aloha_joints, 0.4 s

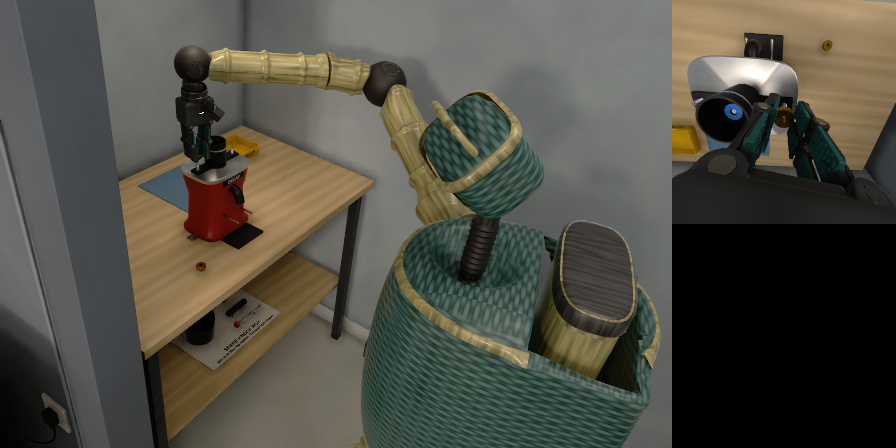R joints 123 47 67 89 112 94 -116, 792 -320 264, 0 -1 -100, 44 90 -1, 22. Torso joints 469. Base. Camera 58 809 991, 24 -79 -57, -93 -35 10
[2.154, 0.828, 1.175, 1.550, 1.946, 1.638, -2.029, 0.20, 0.469, 0.000, 0.000, 0.000]

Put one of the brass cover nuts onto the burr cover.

[2.147, 0.834, 1.171, 1.560, 1.942, 1.624, -2.022, 0.13, 0.469, 0.000, 0.000, 0.000]
